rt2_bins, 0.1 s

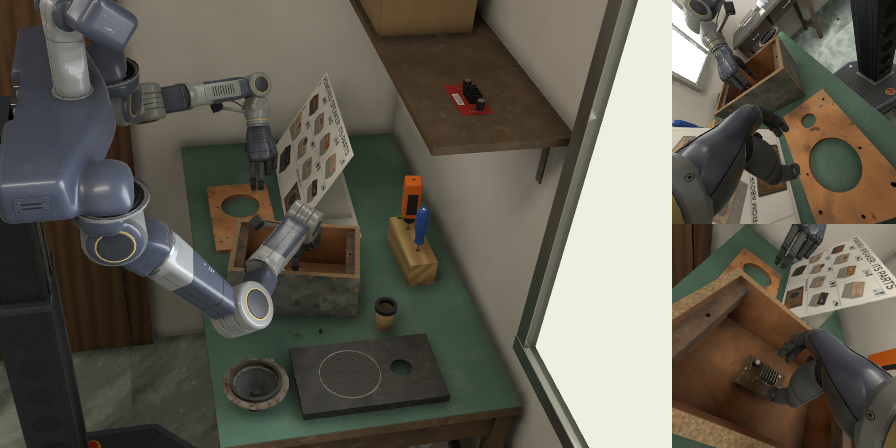R 468 152 94, 0 0 -100, 24 97 0, 49, tips 15 13 125, 24 78 126, 7 76 126, -10 40 66, -21 39 60. L 413 450 122, 0 0 -100, 1 100 0, 54, tips 15 -12 124, 24 -81 125, 6 -81 125, -10 -40 66, -21 -39 59. Base. Camera 156 -1340 1415, 20 76 -62, 97 -22 6

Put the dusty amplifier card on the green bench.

0 128 128 120 128 128 128 147 128 130 128 128 126 128 128 126 128 128 128 128 128 128 128 128 128 128 128 128 128 112 128 128 128 128 128 128 128 128 128 128 128 128 128 128 128 128 128 128
